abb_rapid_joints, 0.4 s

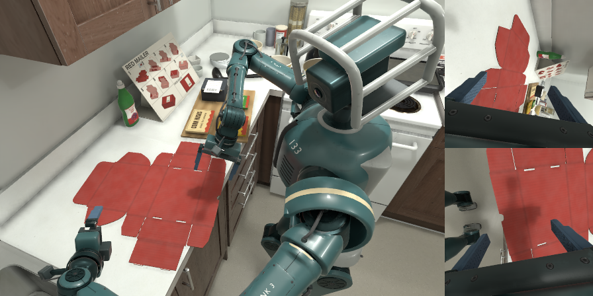R joints 106 29 -103 129 80 -67 7, 356 -20 115, 27 23 -94, 95 7 29, 110. L joints 76 60 -82 74 145 -51 4, 599 270 138, 41 -80 -44, 3 -47 88, 110. Torso joints 443. Base. Camera 170 554 788, 19 -70 -69, -97 -23 -3
T_ROB_R: MoveAbsJ [106.3,28.7,-102.8,129.0,79.7,-67.2,7.3], vmax, fine, tool0;
T_ROB_R: g_MoveTo 110.0;
T_ROB_L: MoveAbsJ [76.4,59.8,-81.8,73.7,145.1,-51.2,4.1], vmax, fine, tool0;
T_ROB_L: g_MoveTo 110.0;
Set_torso [442.8];
Set_base [0.0,0.0,0.0];

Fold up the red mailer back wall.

T_ROB_R: MoveAbsJ [105.8,28.6,-102.7,129.4,80.6,-69.3,8.7], vmax, fine, tool0;
